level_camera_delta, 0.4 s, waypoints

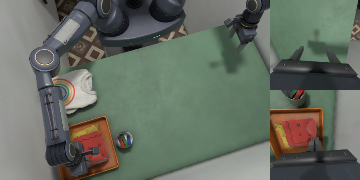R -202 865 -82, 15 97 -21, 29 -25 -92, 3. L 442 812 427, 3 98 -20, -12 21 97, 80. Base. Camera 984, 0 97 25, 100 0 0

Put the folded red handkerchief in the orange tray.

R495528516511501503501 L500500500500500500500 B500500500
